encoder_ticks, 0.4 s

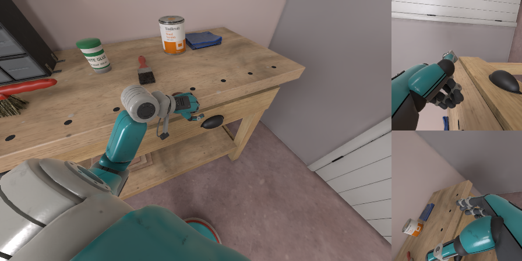R joints 34 68 11 128 -90 53 -65, 332 -159 1202, 30 95 7, 91 -26 -31, 63, tips 10 -8 81, 14 69 82, 3 70 83, -8 70 80, -19 69 68. L joints 7 30 17 136 51 -77 -40, 341 198 975, 57 15 -81, -60 75 -28, 0, tips 35 -58 48, 13 -21 65, 4 -25 70, -7 -27 72, -17 -32 70. Torso joints 362. Camera 103 39 1246, 53 33 -78, 53 -85 0
2439,2821,2176,3501,1029,2655,1304,63,10,-8,81,14,69,82,3,70,83,-8,70,80,-19,69,68,2130,2393,2242,3596,2624,1167,1595,0,35,-58,48,13,-21,65,4,-25,70,-7,-27,72,-17,-32,70,362

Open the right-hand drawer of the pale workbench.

2434,2819,2179,3502,1028,2654,1303,63,10,-8,81,14,69,82,3,70,83,-8,70,80,-19,69,68,2188,2398,1961,3543,2327,1158,1503,0,35,-58,48,13,-21,65,4,-25,70,-7,-26,71,-15,-35,70,363
